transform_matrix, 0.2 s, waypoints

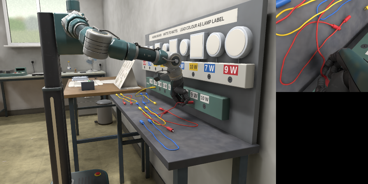R 547 -442 857, 51 -44 -74, -6 84 -54, 0, tips 18 36 105, 19 53 106, 6 43 73, -10 40 65, -21 39 59. Base. Camera 125 -1269 1085, 22 96 -18, 97 -23 -3
matrix: -0.861 -0.059 0.505 0.547 -0.316 0.840 -0.440 -0.442 -0.399 -0.539 -0.742 0.857; gripper: 0.000; thumb: 0.018 0.036 0.105; index: 0.019 0.053 0.106; middle: 0.006 0.043 0.073; ring: -0.010 0.040 0.065; little: -0.021 0.039 0.059
base: 0.000 0.000 0.000

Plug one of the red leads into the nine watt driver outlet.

matrix: -0.859 -0.057 0.508 0.552 -0.316 0.841 -0.440 -0.441 -0.402 -0.538 -0.741 0.858; thumb: 0.019 0.049 0.098; index: 0.022 0.042 0.099; middle: 0.006 0.043 0.070; ring: -0.010 0.040 0.062; little: -0.021 0.039 0.057
